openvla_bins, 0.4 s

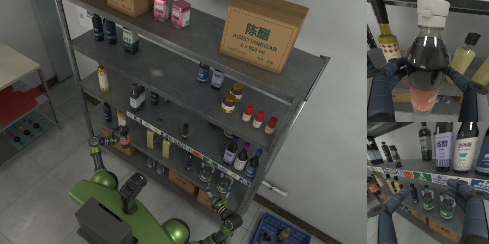R 200 366 1667, 4 -68 73, 100 9 3, 75, tips 0 -47 146, 12 45 147, -12 45 146. L -437 69 2112, 52 -44 73, 83 45 -31, 67, tips 0 40 144, 12 -44 146, -12 -44 146. Base. Camera 2442, 8 -67 -74

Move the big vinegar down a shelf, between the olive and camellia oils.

128 128 128 128 128 128 152 128 128 128 128 128 128 128 128 128 143 112 143 129 129 127 106 128 128 128 128 128 128 128 128 128 128 128 128
